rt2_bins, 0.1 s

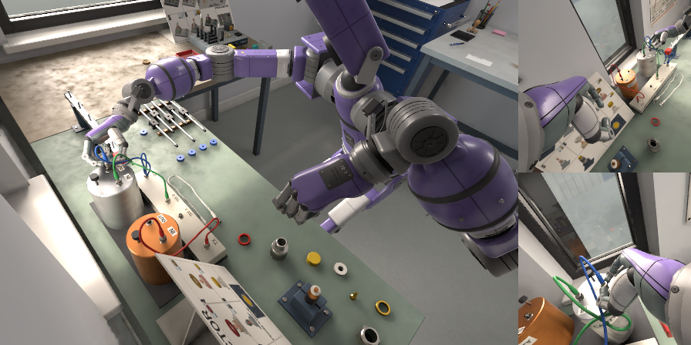R 766 -93 161, 9 83 -55, 99 -11 0, 3, tips 19 34 106, 18 58 108, 7 45 64, -10 43 57. L 474 289 317, -2 -14 -99, -99 14 0, 13, tips 17 -27 106, 17 -67 107, 7 -44 74, -10 -40 66. Base. Camera 713 503 720, -38 -57 -73, -88 45 11

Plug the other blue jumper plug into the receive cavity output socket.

0 128 128 128 128 128 128 231 128 126 128 127 130 128 128 127 131 128 129 127 128 128 128 128 128 128 221 128 128 128 128 128 128 128 128 128 128 128 128 128 128 128
